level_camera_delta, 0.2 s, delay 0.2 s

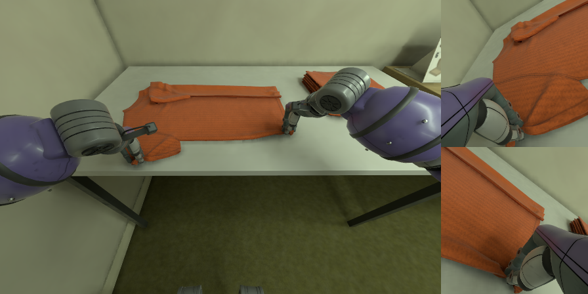R 231 348 387, 0 100 -1, -1 1 100, 0, tips 14 42 125, 22 49 125, 6 51 125, -13 47 121. L -241 347 267, 0 100 -1, 50 -1 -86, 0, tips 15 -38 126, 21 -52 126, 6 -51 125, -13 -47 122. Base. Head 0 49. Camera 1164, 0 75 66, 100 0 0

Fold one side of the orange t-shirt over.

R500485502500501500500t506541476i496476487m498488492r500500500 L500459514505507503500t506456475i497526486m499512493r500499500 E500499
